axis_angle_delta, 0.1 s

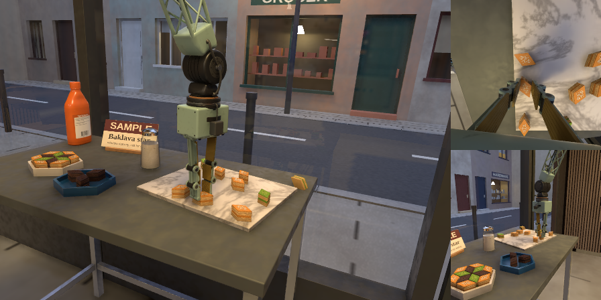R 690 -198 57, 0 0 -100, 95 -30 0, 33. Base. Camera -41 -590 420, 88 39 -28, 42 -91 5

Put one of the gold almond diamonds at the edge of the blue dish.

position: 0.0 0.0 1.0; gripper: 3.2
base: 0.0 0.0 0.0
